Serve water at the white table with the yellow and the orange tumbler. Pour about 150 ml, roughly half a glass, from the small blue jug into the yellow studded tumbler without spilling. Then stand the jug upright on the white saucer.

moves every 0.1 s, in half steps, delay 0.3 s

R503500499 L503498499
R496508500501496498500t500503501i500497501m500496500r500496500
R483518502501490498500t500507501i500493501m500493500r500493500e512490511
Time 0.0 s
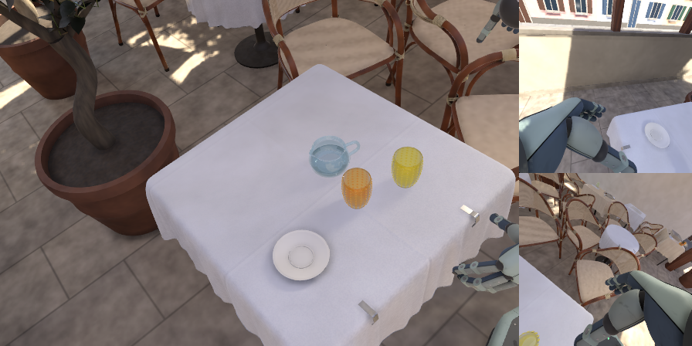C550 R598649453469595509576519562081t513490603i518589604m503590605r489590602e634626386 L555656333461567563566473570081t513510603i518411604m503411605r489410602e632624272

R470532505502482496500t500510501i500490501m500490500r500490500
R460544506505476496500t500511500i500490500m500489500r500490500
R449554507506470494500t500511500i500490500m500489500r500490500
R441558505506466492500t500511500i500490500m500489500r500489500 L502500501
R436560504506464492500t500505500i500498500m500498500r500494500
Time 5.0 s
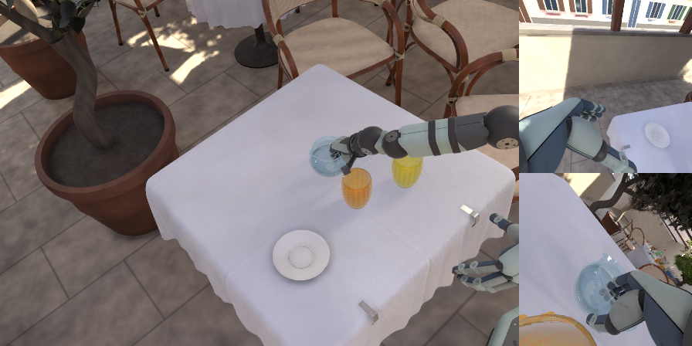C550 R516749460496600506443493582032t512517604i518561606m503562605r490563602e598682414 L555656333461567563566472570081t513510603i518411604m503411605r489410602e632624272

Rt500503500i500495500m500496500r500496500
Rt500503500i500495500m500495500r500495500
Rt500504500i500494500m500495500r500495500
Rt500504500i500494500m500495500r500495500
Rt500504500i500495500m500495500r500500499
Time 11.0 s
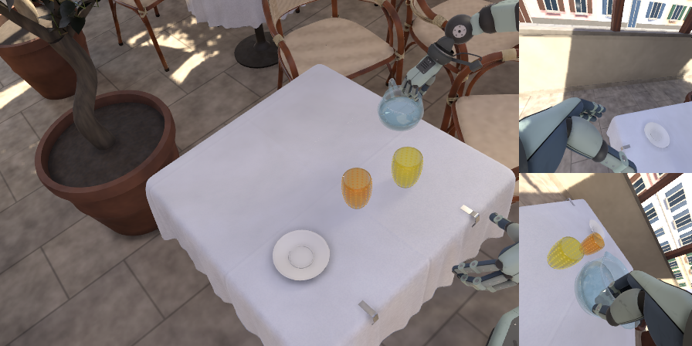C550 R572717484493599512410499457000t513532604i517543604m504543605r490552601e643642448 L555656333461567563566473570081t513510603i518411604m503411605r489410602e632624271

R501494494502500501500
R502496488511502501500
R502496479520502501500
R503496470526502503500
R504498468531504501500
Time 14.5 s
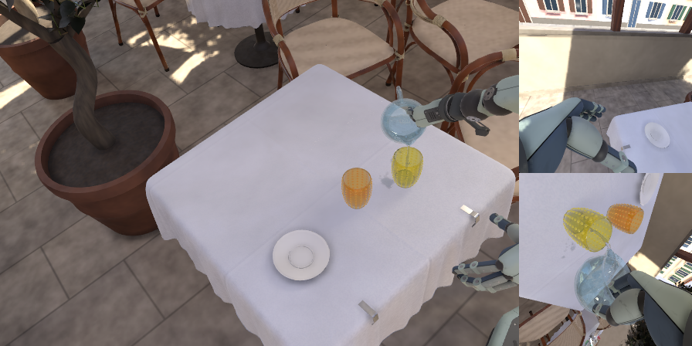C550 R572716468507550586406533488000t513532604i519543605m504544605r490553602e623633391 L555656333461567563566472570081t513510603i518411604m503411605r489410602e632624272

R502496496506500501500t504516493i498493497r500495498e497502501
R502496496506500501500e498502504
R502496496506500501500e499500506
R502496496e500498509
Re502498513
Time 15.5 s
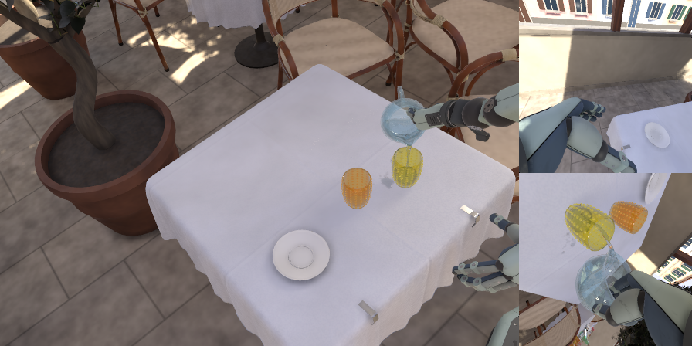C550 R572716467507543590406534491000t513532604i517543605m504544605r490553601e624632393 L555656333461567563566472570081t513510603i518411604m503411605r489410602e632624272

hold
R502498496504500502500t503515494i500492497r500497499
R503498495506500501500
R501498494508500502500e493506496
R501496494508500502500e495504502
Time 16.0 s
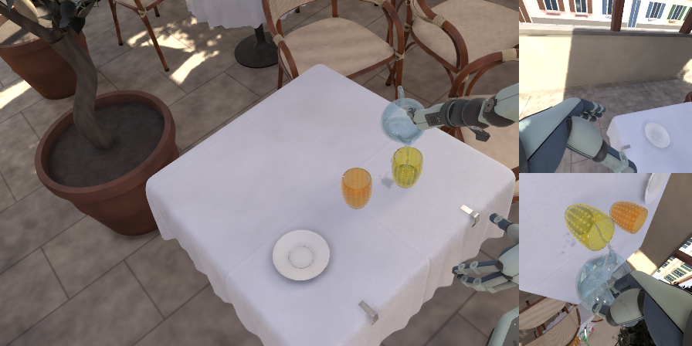C550 R572716467507542591406534491000t513532603i517543605m504544605r490552601e623633393 L555656333461567563566473570081t513510603i518411604m503411605r489410602e632624272

R503496495509500500500e493506496
R503496495509500500500
R503496495508500502500
R501498494508500502500
R503498495506500501500
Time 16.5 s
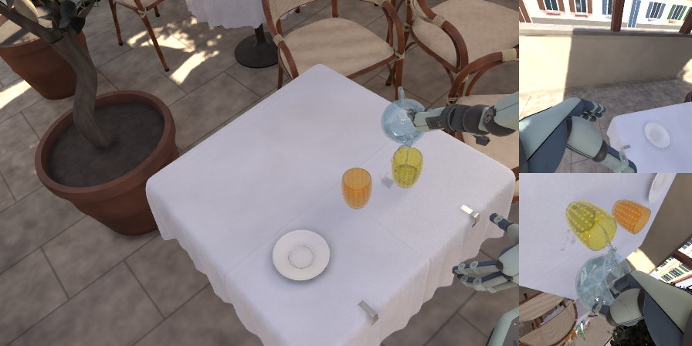C550 R572715466507535593406534494000t513532604i517543605m504544605r490553601e622634391 L555656333461567563566473570081t513510603i518411604m503411605r489410602e632624272

hold
R504498497502500501500
R503498499
R501498503495500502500
R501498507487500500500
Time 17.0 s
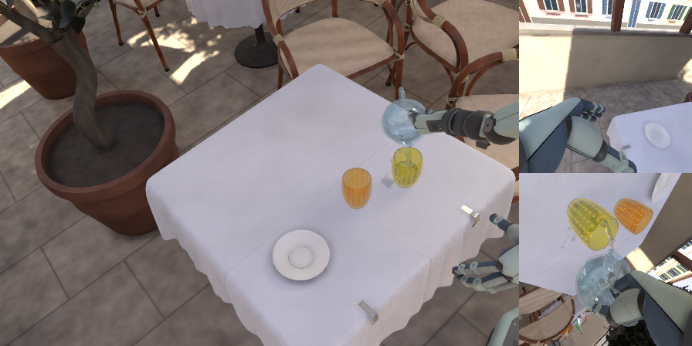C550 R572715465507531595406534496000t513532604i517543605m504544605r490552601e621636388 L555656333461567563566472570081t513510603i518411604m503411605r489410602e632624272

R502498513479500500500
R503498515473500499500
R502498517466500500500
R501500519462500500500t502516494
R501500519462502500500
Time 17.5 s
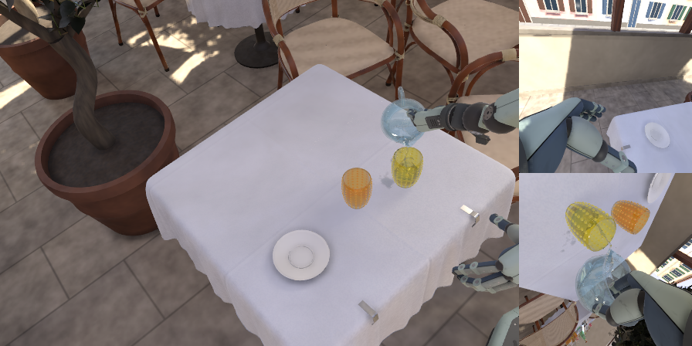C550 R572716467507541591406534492000t513532604i517543605m504544605r490552601e623633393 L555656333461567563566472570081t513510603i518411604m503411605r489410602e632624272

R501498519462500500500
R501496519462500500500
R500496521459500501500
R501496523459500501500
R500494525460500499500
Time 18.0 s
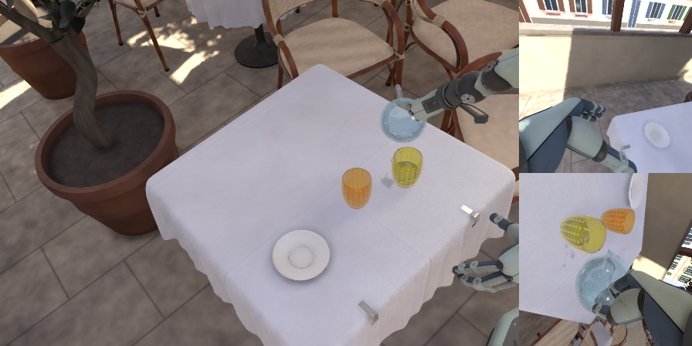C550 R572717472508571570407530480000t513532604i517543605m504543605r489552601e634627415 L555656333461567563566472570081t513510603i518411604m503411605r489410602e632624272

R501492528460502499500
R499492531462502500500
R499492531463502501500
R500494530466500500500i500490496
R500494521475500500500
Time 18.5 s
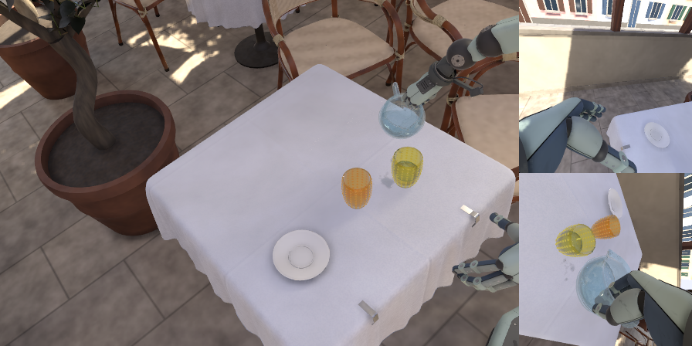C550 R571717478509591540407522471000t513532604i517543605m504543605r489552601e641631434 L555656333461567563566473570081t513510603i518411604m503411605r489410602e632624272

R502494513484500500500
Rt501516494i498492497m499496499
R501496498496500503500
R501496498
Rt502517493i498492496m500498499
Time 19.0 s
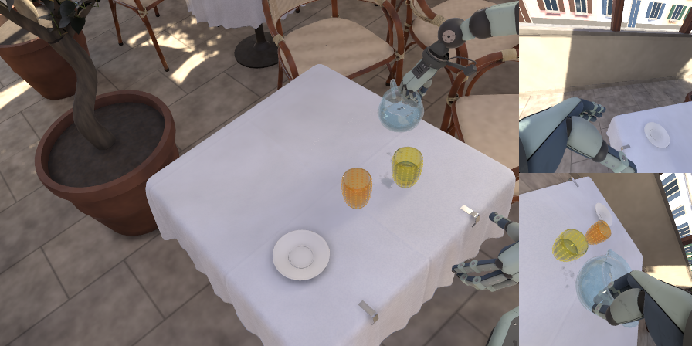C550 R571717483510597522407517467000t513532604i519543605m504543605r489551601e643638444 L555656333461567563566473570081t513510603i518411604m503411605r489410602e632624271

Ri499491496r500500501
hold
hold
Ri498492496r500497499
R501496494500500500500
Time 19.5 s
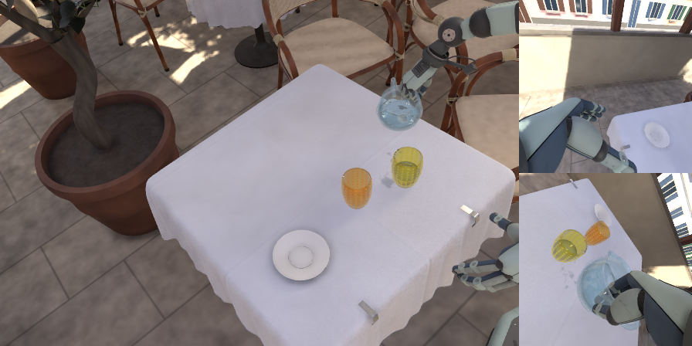C550 R571717483509597521407516467000t513532604i519543605m502544606r489552602e643638445 L555656333461567563566473570081t513510603i518411604m503411605r489410602e632624272

hold
Rt502515494i499489496m501496498
hold
hold
Rt502516494i498492496
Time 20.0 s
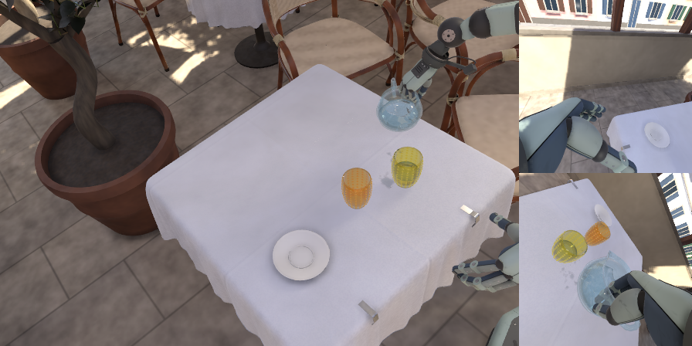C550 R571717483509597521407516467000t513533604i518544605m503544605r489551602e643638445 L555656333461567563566473570081t513510603i518411604m503411605r489410602e632624272

hold
hold
hold
Ri498490496
hold
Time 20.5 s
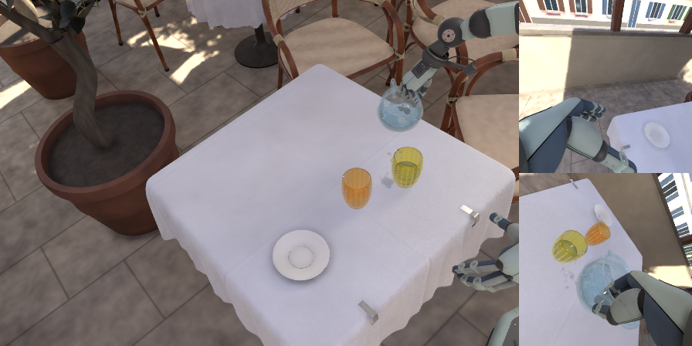C550 R571717483509597521407516467000t513532604i518543605m503543605r489551602e643638445 L555656333461567563566473570081t513510603i518411604m503411605r489410602e632624272

hold
hold
hold
hold
hold
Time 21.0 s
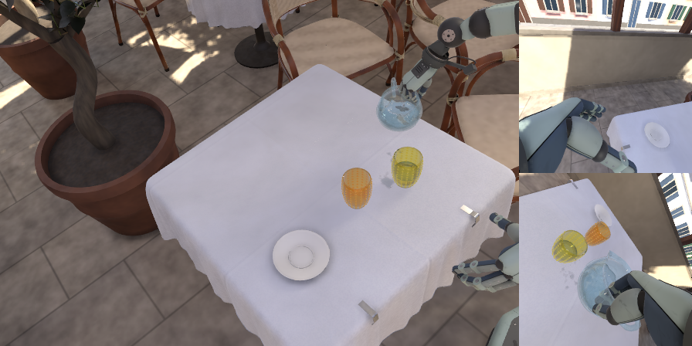C550 R571717483509597521407516467000t512532604i517543605m503543605r489551602e643638445 L555656333461567563566473570081t513510603i518411604m503411605r489410602e632624272

hold
hold
hold
Ri500489495r500499500
hold
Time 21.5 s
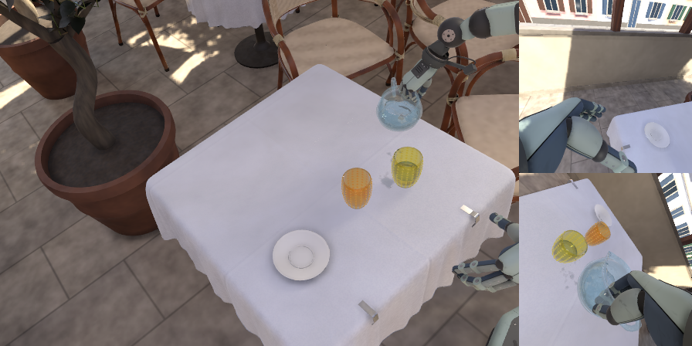C550 R571717483509597521407516467000t512532604i517543605m503543605r489550601e643638445 L555656333461567563566473570081t513510603i518411604m503411605r489410602e632624272

hold
Ri499491496
hold
hold
hold
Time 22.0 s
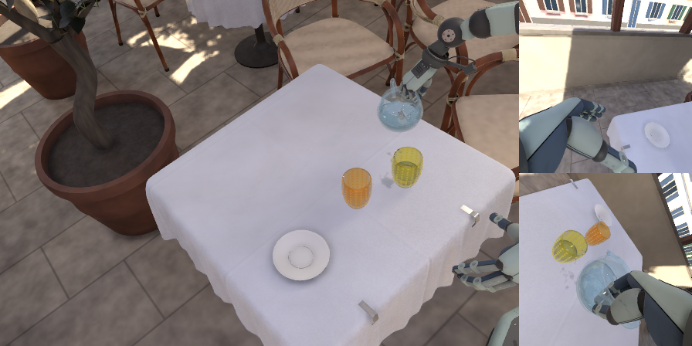C550 R571717483509597521407516467000t513532604i519543605m503543605r489551602e643638445 L555656333461567563566473570081t513510603i518411604m503411605r489410602e632624272

hold
hold
hold
hold
Rt503516493r501497499
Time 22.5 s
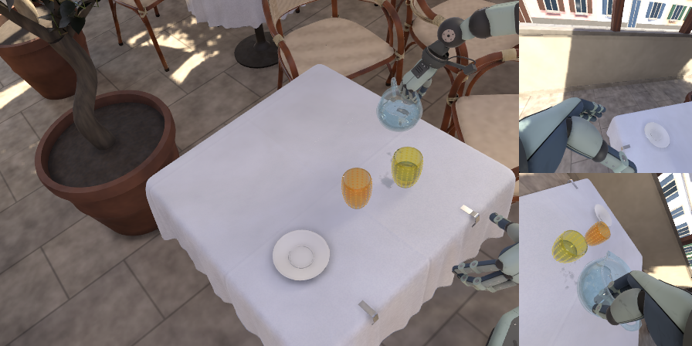C550 R571717483509597521407516467000t513532604i519543605m503543605r489551602e643638445 L555656333461567563566473570081t513510603i518411604m503411605r489410602e632624272

hold
hold
hold
hold
hold
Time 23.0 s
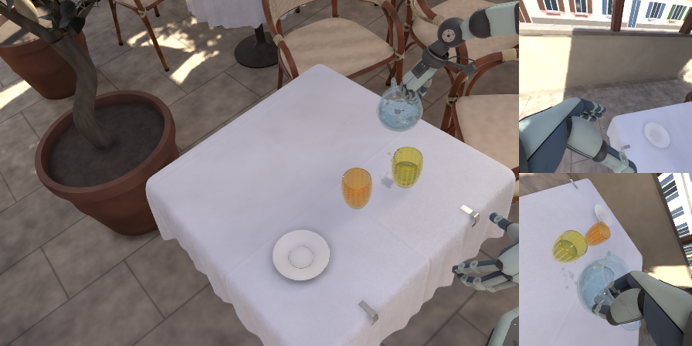C550 R571717483509597521407516467000t513532604i519543605m503543605r490551602e643638445 L555656333461567563566473570081t513510603i518411604m503411605r489410602e632624272

hold
hold
hold
hold
hold
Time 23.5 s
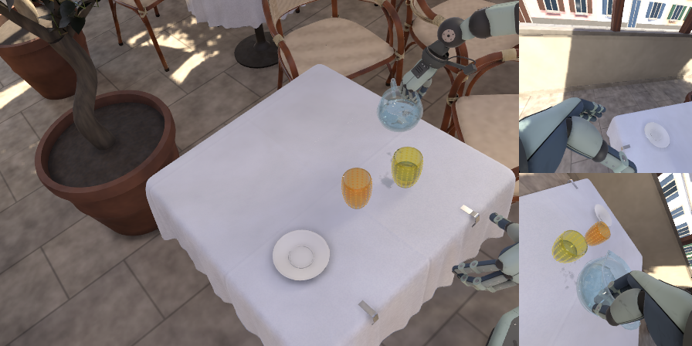C550 R571717483509597521407516467000t513532604i519543605m503543605r490551602e643638445 L555656333461567563566473570081t513510603i518411604m503411605r489410602e632624272

hold
hold
hold
hold
hold
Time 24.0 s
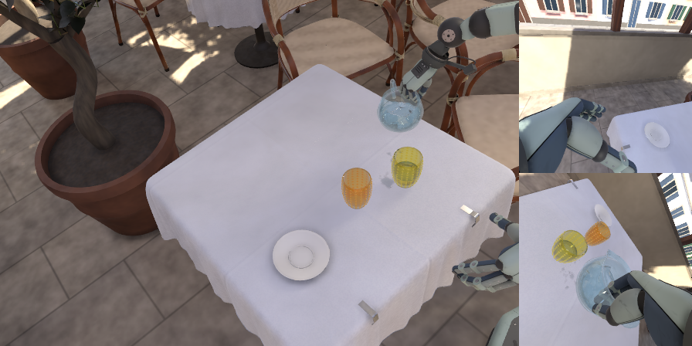C550 R571717483509597521407516467000t513532604i519543605m503543605r490551602e643638445 L555656333461567563566473570081t513510603i518411604m503411605r489410602e632624272

hold
hold
hold
hold
Rt503516494i498489495
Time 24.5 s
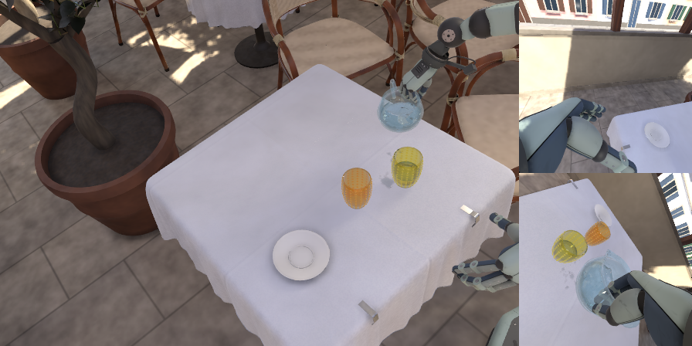C550 R571717483509597521407516467000t513532604i519543605m503543605r490551602e643638445 L555656333461567563566473570081t513510603i518411604m503411605r489410602e632624272

hold
hold
hold
hold
hold
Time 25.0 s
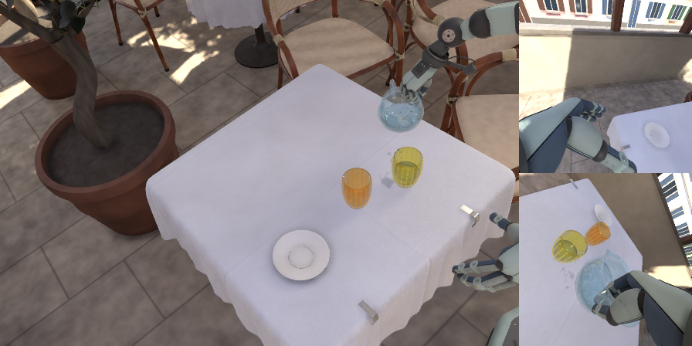C550 R571717483509597521407516467000t513532604i520542605m503543605r490550602e643638445 L555656333461567563566473570081t513510603i518411604m503411605r489410602e632624272

hold
hold
hold
hold
hold
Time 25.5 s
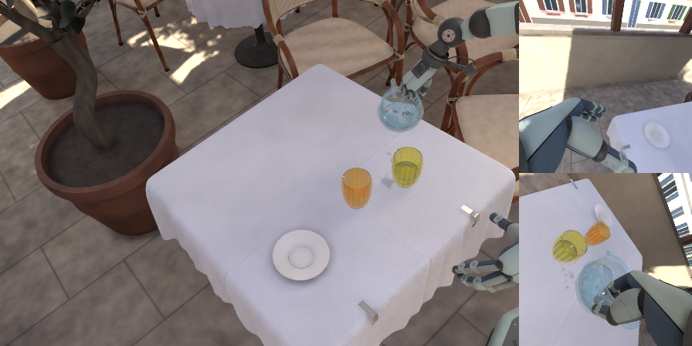C550 R571717483509597521407516467000t513531604i520542605m503543605r490551602e643638445 L555656333461567563566473570081t513510603i518411604m503411605r489410602e632624272

hold
hold
hold
hold
hold
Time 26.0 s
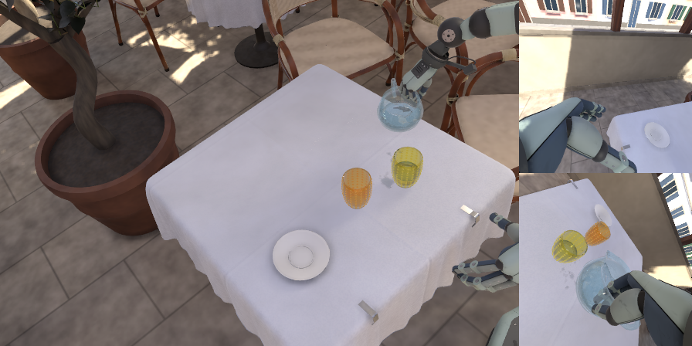C550 R571717483509597521407516467000t514531604i520542605m503543605r490551602e643638445 L555656333461567563566473570081t513510603i518411604m503411605r489410602e632624272

hold
hold
hold
Rr500496498
hold
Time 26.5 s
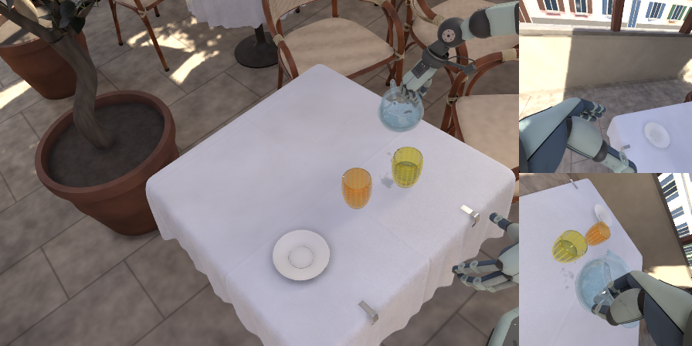C550 R571717483509597521407516467000t513531604i520542604m503543605r490551602e643638445 L555656333461567563566473570081t513510603i518411604m503411605r489410602e632624272

Ri497489495r500498499
hold
hold
hold
hold
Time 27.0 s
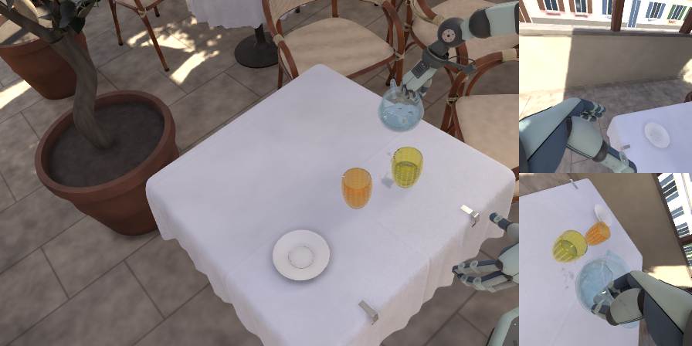C550 R571717483509597521407516467000t514531604i521542605m503543605r490550601e643638445 L555656333461567563566473570081t513510603i518411604m503411605r489410602e632624272

hold
hold
Rt502518493i495489494
hold
hold
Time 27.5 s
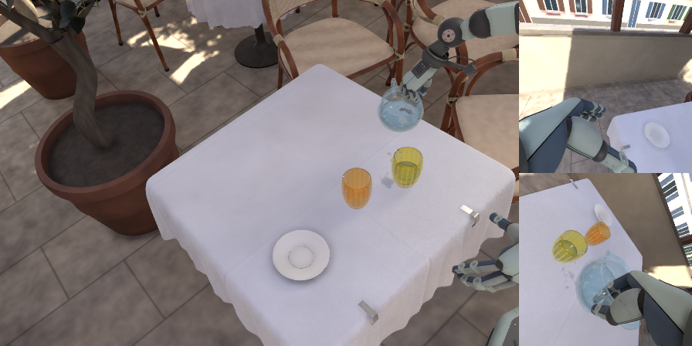C550 R571717483509597521407516467000t514531604i521541604m503543605r490550601e643638445 L555656333461567563566473570081t513510603i518411604m503411605r489410602e632624272

Ri494488494
hold
Ri496489495
Rt505519492i499490495m501496498r500499500
Ri501492496
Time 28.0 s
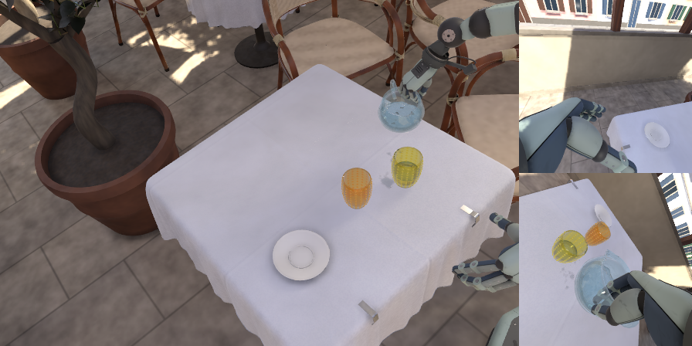C550 R571717483509597521407516467000t512531604i518541604m503542605r490550601e643638445 L555656333461567563566473570081t513510603i518411604m503411605r489410602e632624272

Rt505518493i501492497m500498499r500499500
Ri499490496r500498499
hold
Ri500489495m500496498
hold
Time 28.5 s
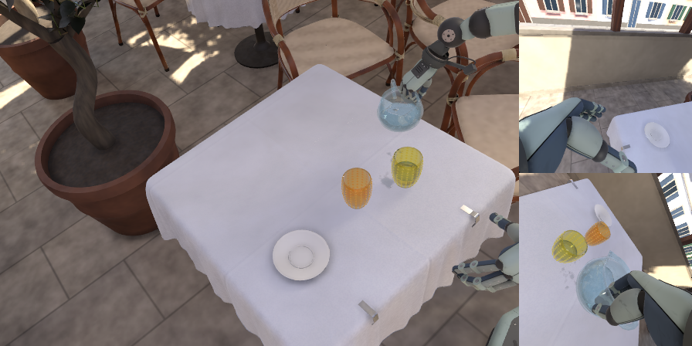C550 R571717483509597521407516467000t513532604i516543605m504543605r490550602e643638445 L555656333461567563566473570081t513510603i518411604m503411605r489410602e632624272

hold
Rt503518493i502490496
hold
hold
Ri498488495
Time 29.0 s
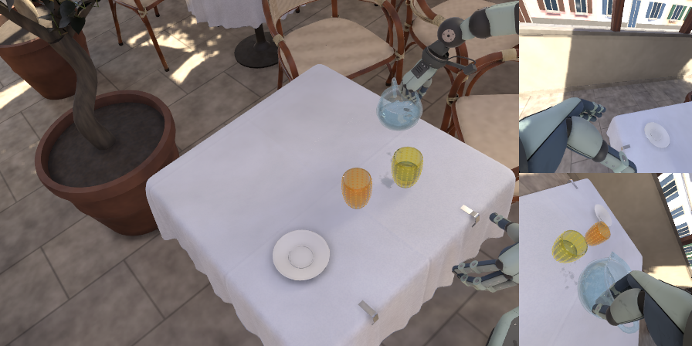C550 R571717483509597521407516467000t513532604i515542605m503542605r490549601e643638445 L555656333461567563566473570081t513510603i518411604m503411605r489410602e632624272

hold
hold
Ri501490496
hold
hold
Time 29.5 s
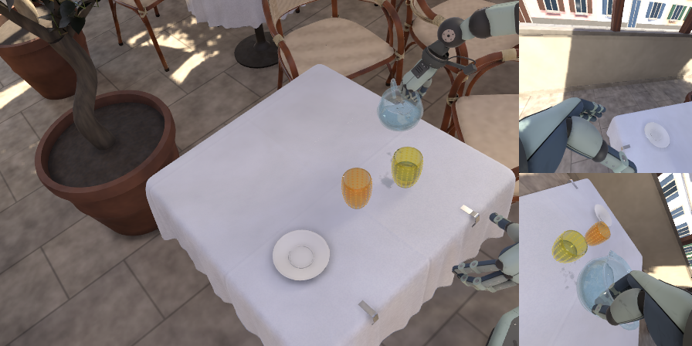C550 R571717483509597521407516467000t513531604i515542605m503542605r490550601e643638445 L555656333461567563566473570081t513510603i518411604m503411605r489410602e632624272

Ri498488494m500497499
hold
Ri499489495
Ri503492497
Ri501491496
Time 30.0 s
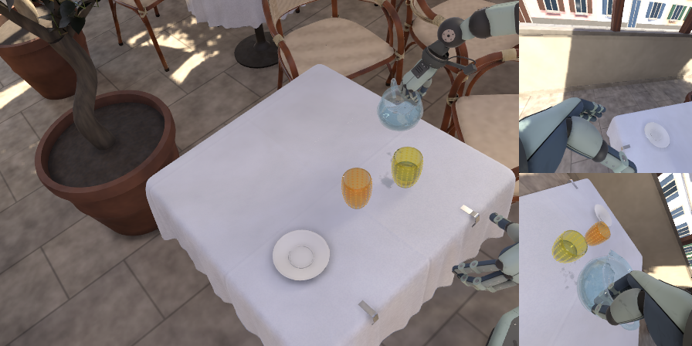C550 R571717483509597521407516467000t513531604i515542605m503542605r490550601e643638445 L555656333461567563566473570081t513510603i518411604m503411605r489410602e632624272

Ri498489495
hold
hold
hold
hold
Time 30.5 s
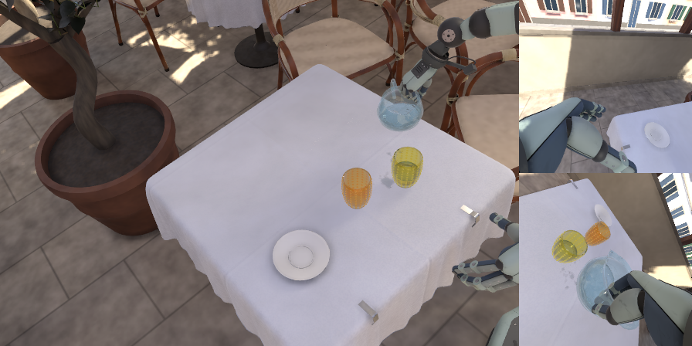C550 R571717483509597521407516467000t513531604i517542605m503542605r490550601e643638445 L555656333461567563566473570081t513510603i518411604m503411605r489410602e632624272

hold
hold
hold
hold
hold
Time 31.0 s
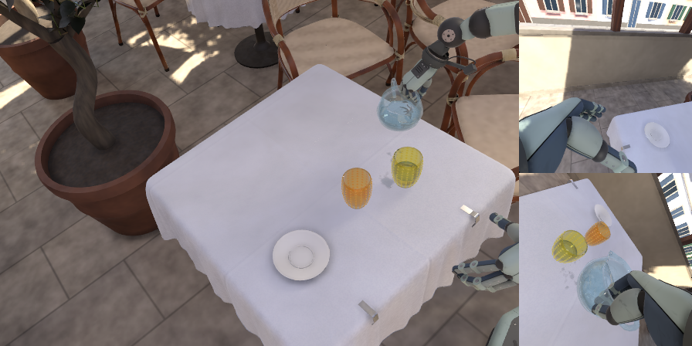C550 R571717483509597521407516467000t513531604i517542605m503542605r490550601e643638445 L555656333461567563566473570081t513510603i518411604m503411605r489410602e632624272

hold
hold
hold
Rt502519492r500499500
hold
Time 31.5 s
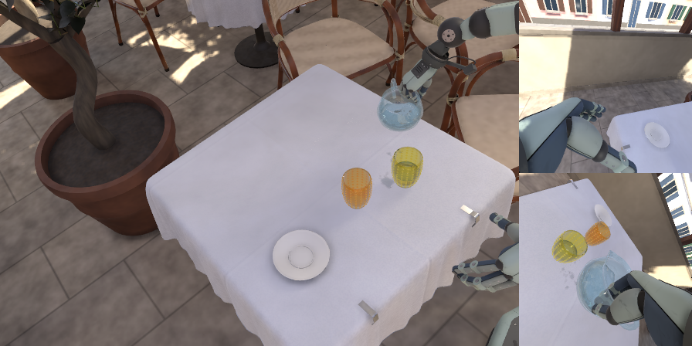C550 R571717483509597521407516467000t513531604i517542605m503542605r490550601e643638445 L555656333461567563566473570081t513510603i518411604m503411605r489410602e632624272

hold
hold
hold
Rt502518493i499490495m501496498r500497499
hold
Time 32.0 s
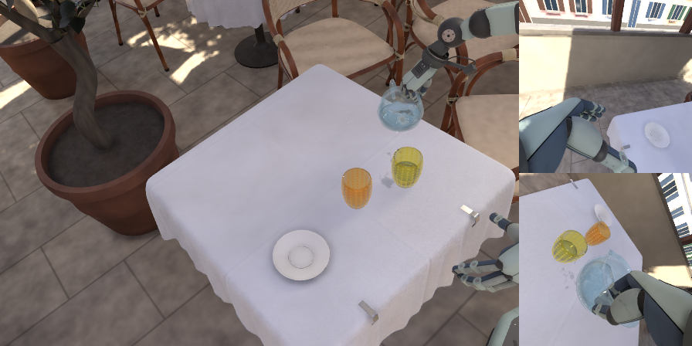C550 R571717483509597521407516467000t512532604i517542605m503543606r490551602e643638445 L555656333461567563566473570081t513510603i518411604m503411605r489410602e632624272

hold
hold
hold
hold
hold
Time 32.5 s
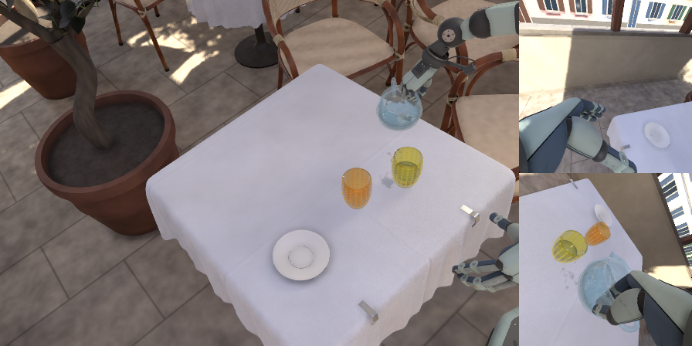C550 R571717483509597521407516467000t512532604i514543605m503542605r490549601e643638445 L555656333461567563566473570081t513510603i518411604m503411605r489410602e632624272

hold
R503496490508500502500
R504496484516498504500
R503496477524498506500
R506498472528498506500
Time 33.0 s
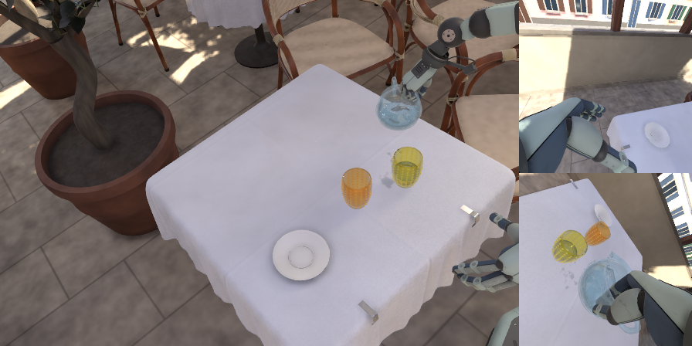C550 R571717482509597522407516467000t512532604i514543605m503542605r490549601e643638444 L555656333461567563566473570081t513510603i518411604m503411605r489410602e632624272

R507498470533498506500
R505498469534498505500
R507500470536498506500
R506502472536498506500
R507502474536498506500
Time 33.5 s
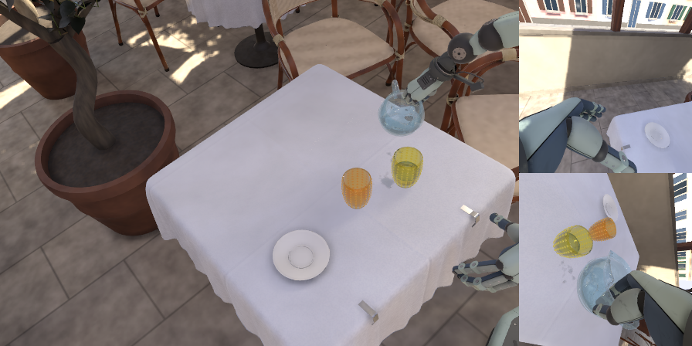C550 R572717477505588547407520470000t511532604i514542604m503543605r490550602e641629431 L555656333461567563566473570081t513510603i518411604m503411605r489410602e632624272

R505500478534498505500
R504498480534498505500
R501498480532498504500
R501498480533500502500
R503496481533500502500
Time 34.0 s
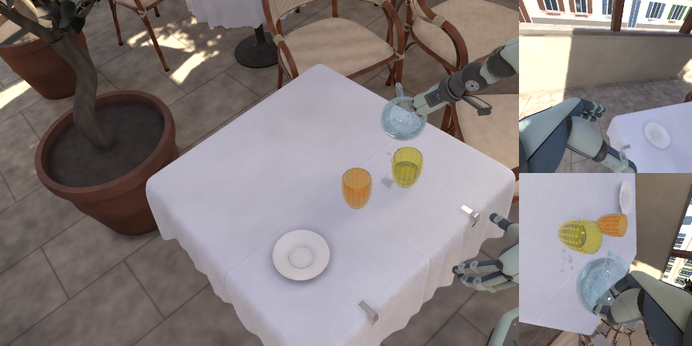C550 R573717472501570572406525476000t511532604i514542604m503543606r490550602e636626416 L555656333461567563566473570081t513510603i518411604m503411605r489410602e632624272

R502496483529500502500
R502496488524500502500
R503496490520500501500
R502496492517500502500
R503496490515500501500
